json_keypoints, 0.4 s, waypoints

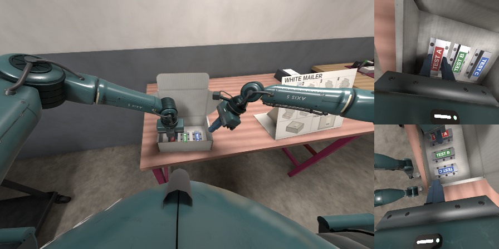R 450 -127 119, 0 51 -86, 100 0 0, 0. L 484 47 34, 16 0 -99, 0 -100 0, 23. Base. Head -3 47. Camera 109 -4 521, 68 -4 -73, -5 -100 0
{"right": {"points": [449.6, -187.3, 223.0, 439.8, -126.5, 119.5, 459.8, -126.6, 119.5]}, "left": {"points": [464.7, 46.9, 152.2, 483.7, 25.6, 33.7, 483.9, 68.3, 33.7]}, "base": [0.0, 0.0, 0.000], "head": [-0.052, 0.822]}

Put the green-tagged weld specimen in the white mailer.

{"right": {"points": [449.2, -186.8, 222.6, 439.4, -126.4, 118.9, 459.6, -126.5, 118.9]}, "left": {"points": [465.0, 46.9, 140.2, 483.7, 16.1, 21.7, 484.0, 77.8, 21.7]}, "base": [0.0, -0.1, 0.000], "head": [-0.050, 0.822]}
